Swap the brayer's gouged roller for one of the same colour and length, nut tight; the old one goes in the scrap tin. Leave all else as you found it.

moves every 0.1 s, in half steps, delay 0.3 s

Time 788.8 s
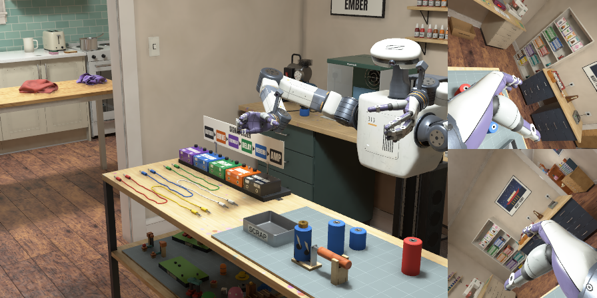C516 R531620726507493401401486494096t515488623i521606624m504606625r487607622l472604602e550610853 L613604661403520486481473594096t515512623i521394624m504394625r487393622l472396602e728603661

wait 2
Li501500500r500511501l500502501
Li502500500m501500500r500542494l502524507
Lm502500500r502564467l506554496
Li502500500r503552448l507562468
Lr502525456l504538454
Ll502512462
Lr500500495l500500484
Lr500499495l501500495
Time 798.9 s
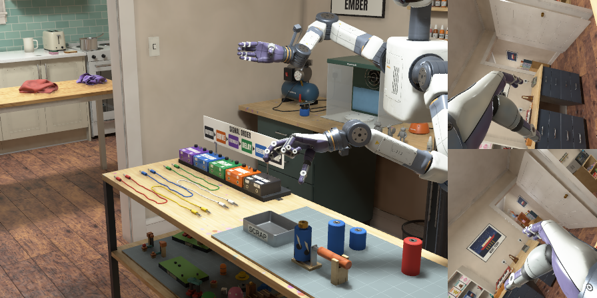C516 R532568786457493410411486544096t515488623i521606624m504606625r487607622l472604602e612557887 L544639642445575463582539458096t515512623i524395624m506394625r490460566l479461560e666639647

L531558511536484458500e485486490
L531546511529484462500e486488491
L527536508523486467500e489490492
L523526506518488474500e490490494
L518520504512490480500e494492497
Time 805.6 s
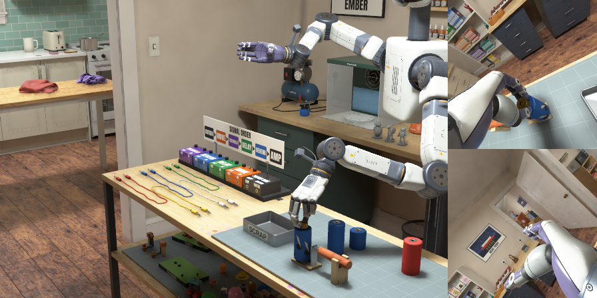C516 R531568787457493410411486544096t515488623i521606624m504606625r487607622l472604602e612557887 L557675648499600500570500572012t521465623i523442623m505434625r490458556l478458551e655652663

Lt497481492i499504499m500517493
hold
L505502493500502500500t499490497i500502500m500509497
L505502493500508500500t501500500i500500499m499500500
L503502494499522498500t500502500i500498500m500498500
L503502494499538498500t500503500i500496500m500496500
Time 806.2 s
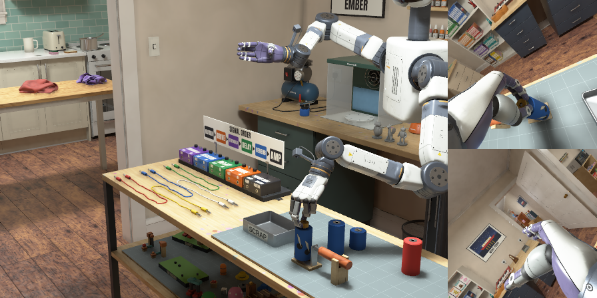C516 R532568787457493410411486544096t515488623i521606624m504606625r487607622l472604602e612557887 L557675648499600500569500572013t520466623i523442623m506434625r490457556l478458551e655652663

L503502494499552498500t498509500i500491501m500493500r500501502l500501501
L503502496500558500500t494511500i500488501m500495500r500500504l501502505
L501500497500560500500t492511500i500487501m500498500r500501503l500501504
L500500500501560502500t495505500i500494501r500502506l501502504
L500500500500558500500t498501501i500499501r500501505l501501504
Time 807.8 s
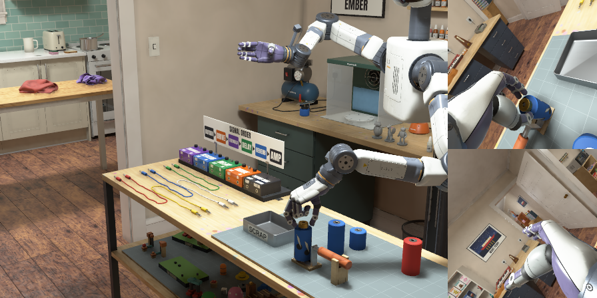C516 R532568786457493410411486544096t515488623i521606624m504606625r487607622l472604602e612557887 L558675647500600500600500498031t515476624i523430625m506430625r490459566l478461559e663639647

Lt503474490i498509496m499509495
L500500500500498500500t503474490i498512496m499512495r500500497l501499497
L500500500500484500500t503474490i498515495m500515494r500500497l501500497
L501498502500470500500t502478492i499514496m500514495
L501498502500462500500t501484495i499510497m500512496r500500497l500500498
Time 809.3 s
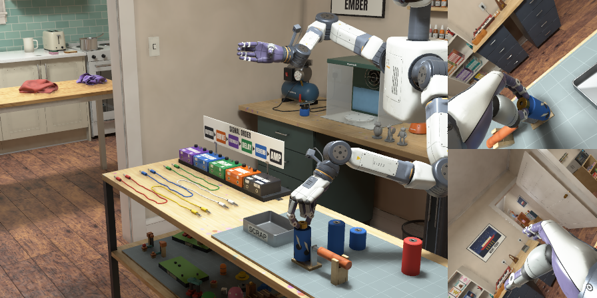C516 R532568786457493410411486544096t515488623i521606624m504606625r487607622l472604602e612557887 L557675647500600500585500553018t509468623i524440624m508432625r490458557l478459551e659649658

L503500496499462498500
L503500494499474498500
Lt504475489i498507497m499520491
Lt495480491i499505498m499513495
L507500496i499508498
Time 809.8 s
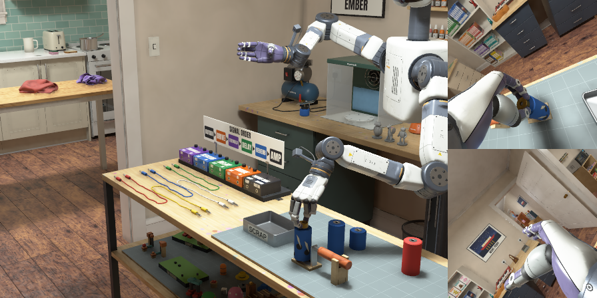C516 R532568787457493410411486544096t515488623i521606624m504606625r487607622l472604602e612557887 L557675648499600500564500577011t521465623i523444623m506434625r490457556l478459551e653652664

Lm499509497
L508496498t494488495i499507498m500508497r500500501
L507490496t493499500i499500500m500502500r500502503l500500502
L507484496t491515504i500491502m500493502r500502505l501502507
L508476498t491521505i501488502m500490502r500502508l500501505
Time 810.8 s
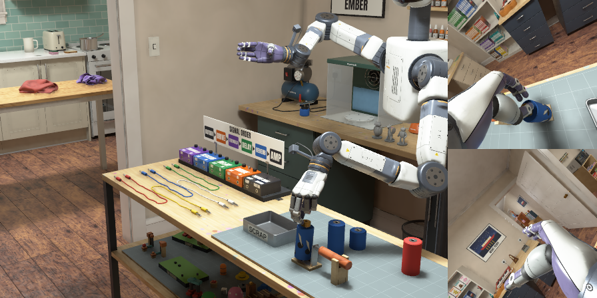C516 R532568786457493410411486544096t515488623i521606624m504606625r487607622l472604602e612557887 L558671647499600500561501579029t517474625i524431625m506430625r490460564l478460557e652651664

Lt503495500
hold
Li500501500l500501501
L500500500500508500500t501494499i500504499m500503499r500500499l500501500
L500500500500516500500t500499500i500501500m501500500r501500500l500500501
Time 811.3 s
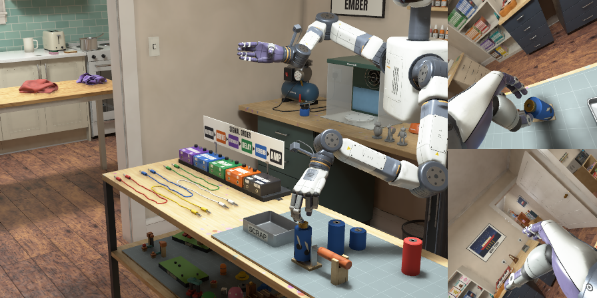C516 R532568786457493410411486544096t515488623i521606624m504606625r487607622l472604602e612557887 L558670647500600500562500579039t514481624i524427626m506427625r490460566l479460559e652651663

L500500500500528500500t501492499i500504499m500504499r500500499l500500499
L500500500500536500500t500502501i500498501m500500501r500500501l500500501
L500500500500542500500i500498500
L499498498500542500500
L502500499500542500500m500499500
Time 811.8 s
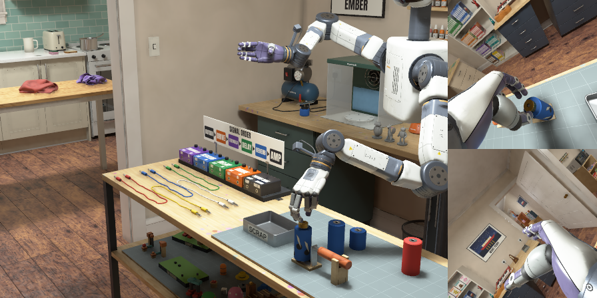C516 R532568786457493410411486544096t515488623i521606624m504606625r487607622l472604602e612557887 L558670647500600500574500567030t516475624i524430625m506429625r490460565l478461559e655650660

L501500497500542500500
L500500500500542500500
L500500500500542500500
L500500500502544499500
L500500500502544499500
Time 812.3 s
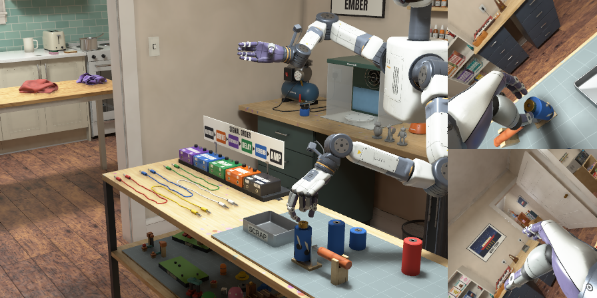C516 R532568786457493410411486544096t515488623i521606624m504606625r487607622l472604602e612557887 L558670647500600499592500540036t515479625i524427625m506428625r490460566l478461560e660645654

L499500498501542502500
L500500500501542502500
L502504499500538500500
L500508500500536500500t500498500
L500520500500524500500t500493499i500502500m500503499r500500499l501500499
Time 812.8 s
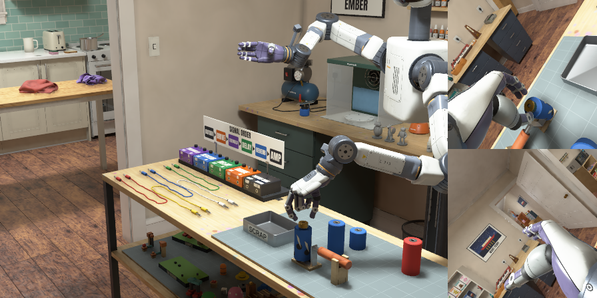C516 R532568786457493410411486544096t515488623i521606624m504606625r487607622l472604602e612557887 L558670647500600500600500501036t515479625i524427625m506428625r490460566l478461560e662639648

L500526500500512500500t500499500m500502500
L500524500500504500500m500501500
L500518500
Lt500501500r500500501
hold
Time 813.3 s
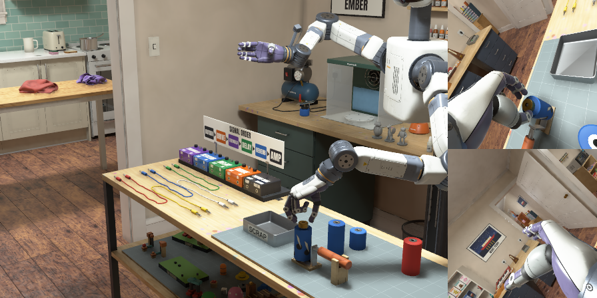C516 R532568786457493410411486544096t515488623i521606624m504606625r487607622l472604602e612557887 L558674647500600500599500483031t515475624i524429625m506430625r490460566l479461559e662638647

L500500500
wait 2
Lt500495500i500510500m500510500
hold
Lt500495500i500505500m500505500
Lt500499500m500501500
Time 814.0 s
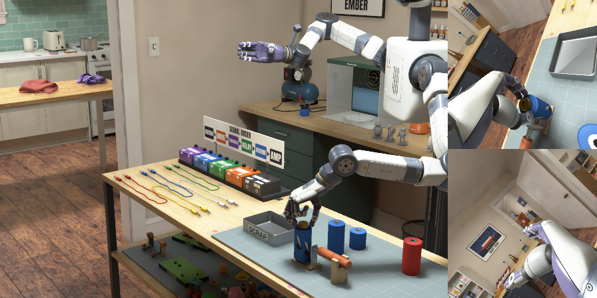C516 R532568786457493410411486544096t515488623i521606624m504606625r487607622l472604602e612557887 L558676647500600500598500482030t515476625i524431625m506431625r490460566l479461559e662639647

Lt501487496i499505498m500506497r500499498l500500499
Lt502475491i498512496m499513494r500500497l500500498
Lt503467486i497517494m499517492l501500497
Lt503469487r500500497
L500498500500492500500i497517494r500500497l501499497
L500498500500478500500r500500497
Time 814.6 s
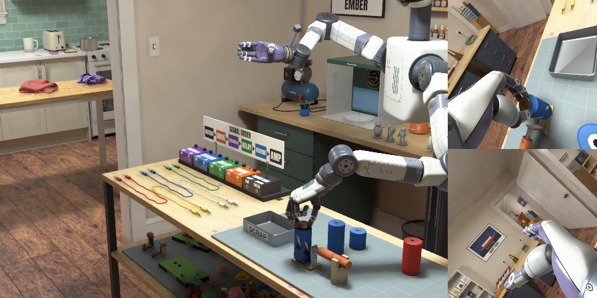C516 R532568786457493410411486544096t515488623i521606624m504606625r487607622l472604602e612557887 L558676646500600500598500482019t515471624i524437625m506437625r490460563l479461557e662639647

L500498500500466500500m499517492r500500497l500500498
L500500500500462500500r500500497l500500498
L500500500500462500500
L502498499500460500500t509469487i498515494r500499498l500499498
L501498497500460500500
L503498496500460500500
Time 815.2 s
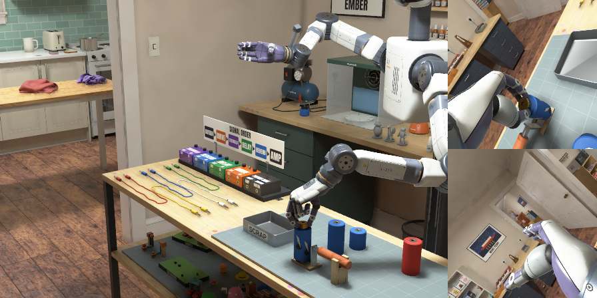C516 R532568786457493410411486544096t515488623i521606624m504606625r487607622l472604602e612557887 L558676647500600500600500504018t510471623i523439625m505436625r490460559l479460553e663642650

L504500498500460500500t514469488m500520491r499499499l500499499
L504500498499460498500
L502498499499460498500t516470488
L502498499499460498500t517470488r500499499
L502500499500460500500
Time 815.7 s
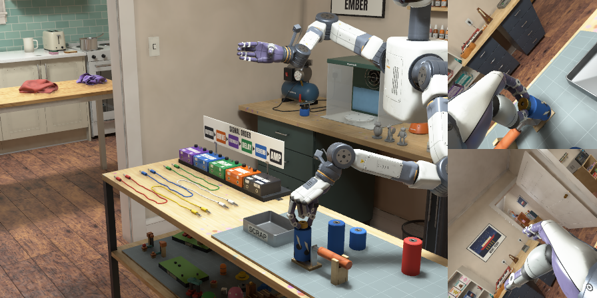C516 R532568786457493410411486544096t515488623i521606624m504606625r487607622l472604602e612557887 L558676647499600500593500536017t507470623i525440624m506435625r490459557l479459552e661647656

L501500502500460500500
L500498504500468500500t504468487i496517494m500514493r500499499
hold
L497500504t499468487
hold
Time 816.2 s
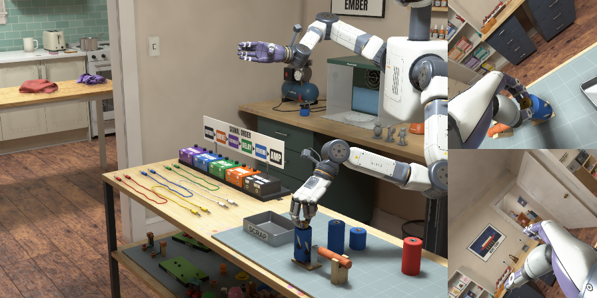C516 R532568786457493410411486544096t515488623i521606624m504606625r487607622l472604602e612557887 L558676646500600500575500567018t522471624i524437625m506440625r490458556l478459551e657651662

hold
Lt498476491i498514495m500510495
Lt499492498i499505499m500504499
Lt500501500i500499500m500499500
Lt501503500i500497500m500497500
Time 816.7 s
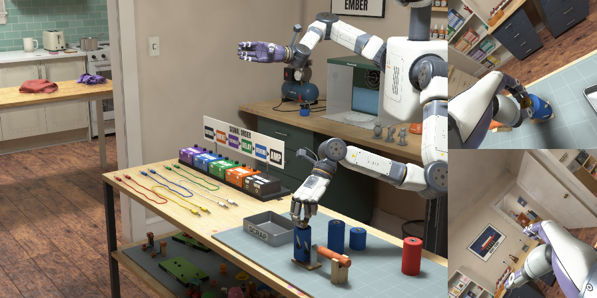C516 R532568786457493410411486544096t515488623i521606624m504606625r487607622l472604602e612557887 L558676646500600500573500568018t521471624i524436625m506439625r490457556l478459551e656651662

Lt501505500i500495500m500495500
Lt497504500i499494500m500493500r500500503l500500503
Lt495503500i499497500m500493500r500501504l500501503
Lt495500500m500497500r500502507l501502506
L500500500500506500500t497500500m500499500r500501504
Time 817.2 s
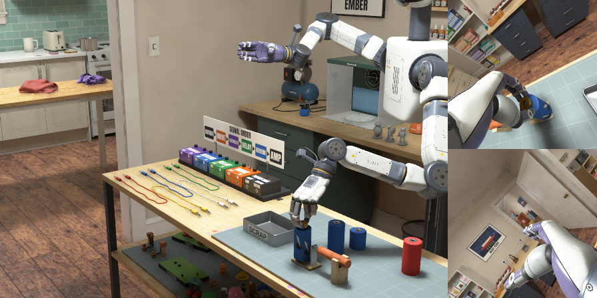C516 R532568786457493410411486544096t515488623i521606624m504606625r487607622l472604602e612557887 L558676647500600500573500568029t521476624i524431626m506433625r490457556l478459552e656651663

L500500500500544500500t498500500r500499503l500500503
L501500497500586500500r500500502l500500502
L503500496500612500500r500500502l500500502
L503498496500618500500
L501498497501616502500r500501501e497438443
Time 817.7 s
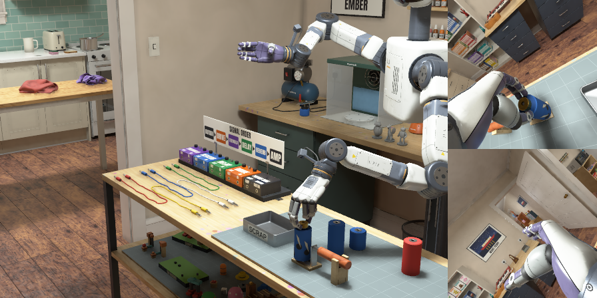C516 R532568786457493410411486544096t515488623i521606624m504606625r487607622l472604602e612557887 L558676647500600500584500554032t516477624i523430626m506430625r490458563l479460557e660648657

L499498498503616501500r500501501
L497500499503616501500
L497500499501618502500r500500501
L497500499501618502500
L498498501502618499500t500496500m500505500
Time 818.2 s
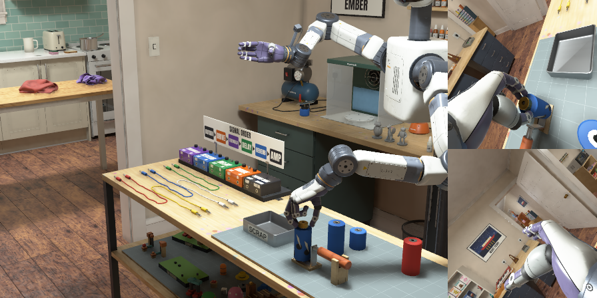C516 R532568786457493410411486544096t515488623i521606624m504606625r487607622l472604602e612557887 L558676646501600499587499451032t515477624i523430625m506430625r490460565l479461559e657634644

L498498501502618499500
L498498501500614500500t500496500m500505500
L500498500500584500500t500496500m500503500
L500498500500542500500t500496499i500503499m500501499
L502500499499476498500t500491498i500506499m500503499r500500497l500500498
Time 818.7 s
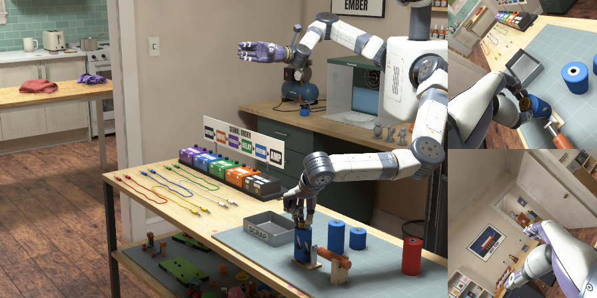C516 R532568786457493410411486544096t515488623i521606624m504606625r487607622l472604602e612557887 L558676646500600500517500401027t515474624i523430626m506434625r490460566l479461559e631625648

L502502499497420499500t500493498i500504499l501500497
L504502498500388500500r500500497
L503500501501380502500t501494498i500503499m500503499r500500497l501499498
L501498502501380502500t502493498i499505499r500500497l500500498
L499498503500382500500t503491498i499506499m500504498l500500498e604530492
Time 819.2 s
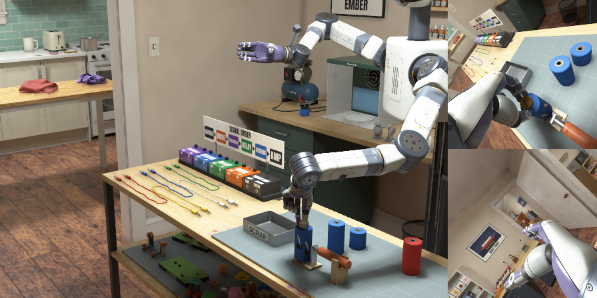C516 R532568786457493410411486544096t515488623i521606624m504606625r487607622l472604602e612557887 L558676646501600499522499402021t514470624i524433625m506437625r490460563l479460557e638628646

L499498503501382502500t503488497i499506499m500504498r500500497l500500498e582546517
L499498503499384503500t504486497i499506499l500499498e559556534
L499500503499382503500m500504499r500499497l500499498
L497500504498380501500i499507498m500505498l500499498
L497500504498378501500i499508498e480564572
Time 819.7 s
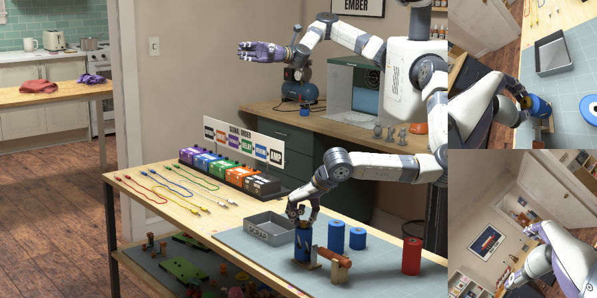C516 R532568786457493410411486544096t515488623i521606624m504606625r487607622l472604602e612557887 L558676646501600500594499466019t514470623i524434625m506438624r490460560l479460554e661638647

L497500504498378501500t504489497m500505498
L497498504498404501500t502495499i499503500m500502500
L496498502498444501500t500501500i500499500m500499500l500500501
L497500499500508500500t500502500i500497500m500497500
L500502500500570500500t500504500i500495500m500495500
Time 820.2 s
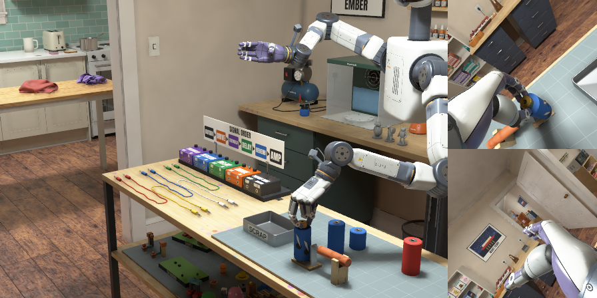C516 R532568786457493410411486544096t515488623i521606624m504606625r487607622l472604602e612557887 L558675647500600500576500565019t515470624i524433625m506438624r491459557l478459552e657651662

L504500498500608500500i500496500m500496500
L501500497500620500500i500501500
L499498498500620500500i500502500
L499498498501618502500t500501500m500499500r500500501e484442449
L499498498501616502500t501502500m500498500r500502503l501502503
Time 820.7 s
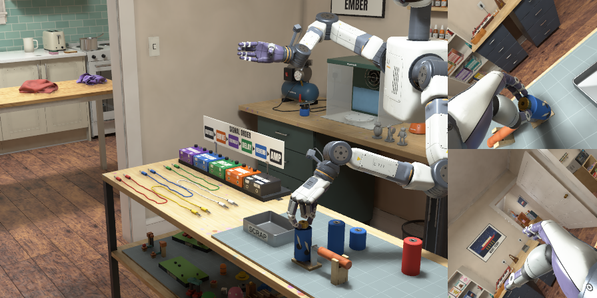C516 R532568786457493410411486544096t515488623i521606624m504606625r487607622l472604602e612557887 L558676647501600500596499529029t514474624i524428625m506432625r491459557l478459552e662644652

L499498498501616502500r500501506l500501503
L497498499503618501500t501502500i500499500l500500503
L497498499503620501500m500499501l500500503
L497500499503622501500t500496501i500505500m500504501r499500504l501501504
L498500501500622500500t500496500
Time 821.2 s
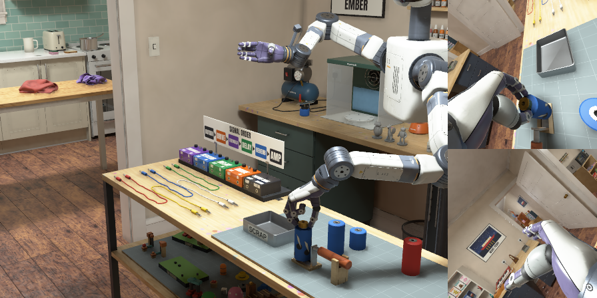C516 R532568786457493410411486544096t515488623i521606624m504606625r487607622l472604602e612557887 L558676646501600499576499436030t515476624i524430625m506431625r491460561l478460555e651632644

L498498501500600500500t500495500i500505500m500505500
L498498501500564500500i500501499m500501499
L502500499499504498500t500492498i499504498m500503498r500499498l500500499
L502502499497440499500t501487497i499506498m500505498r500500497l500500497
L502500499497396499500t501490497i499505499m500504499l501500497
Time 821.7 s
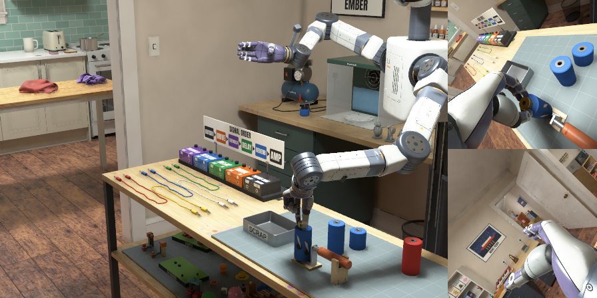C516 R532568786457493410411486544096t515488623i521606624m504606625r487607622l472604602e612557887 L558675646500600501493501400024t515473624i524434626m506435626r490460566l479461559e626623650

L504500500500380500500t502490497i499505499r500500497
L503500501501376502500t502489497i499506499m500504499r500500497l501499498
L501500502501378502500t502487496i499507498m500505498l500500498
L499500503501382502500i499508498r500500497l500500498e589542509
L499500503501382502500l500500498e566556530
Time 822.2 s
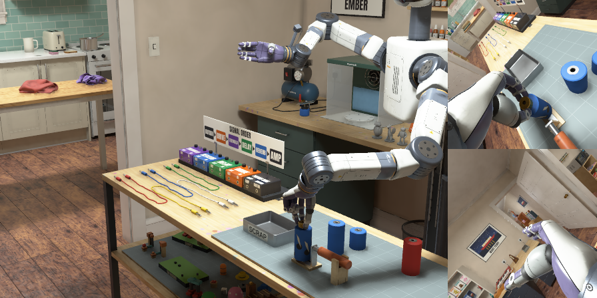C516 R532568786457493410411486544096t515488623i521606624m504606625r487607622l472604602e612557887 L558676646501600500561499421021t514471624i524434625m506436625r490460562l479461556e648631645

L499500503498380501500t503486496i499507498r500499497l500499498e542562545
L499500503498378501500
L499498503498378501500t504486496m500505498r500499498l500499498
L497500504498374501500
L496500502498376501500
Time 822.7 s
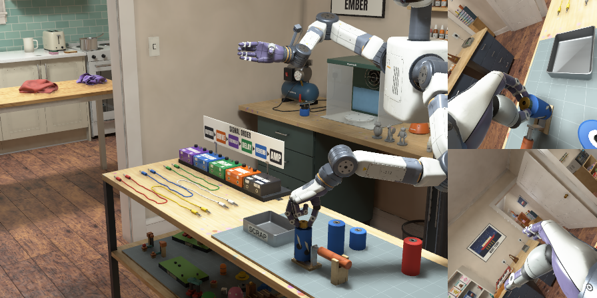C516 R532568786457493410411486544096t515488623i521606624m504606625r487607622l472604602e612557887 L558676646501600500600499498020t514471624i524435625m506436624r490460559l478460553e662643651

L496498502498376501500r500499499l500499499
L496498502499376498500
L497498504499374498500
L497498504499390498500t502492498i499504499m500503499
L497498504497428499500t500499500i500501500m500501500
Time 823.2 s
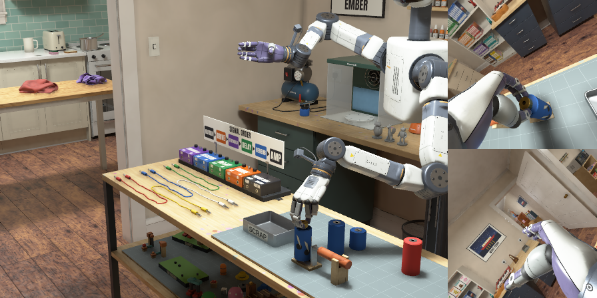C516 R532568786457493410411486544096t515488623i521606624m504606625r487607622l472604602e612557887 L558675646499600501552500585020t514471624i524435625m506436624r490459557l478459551e648655671

L497498504499466498500t500502500i500498500m500498500
L499500503499488498500t500504500i500497500m500497500
hold
hold
hold
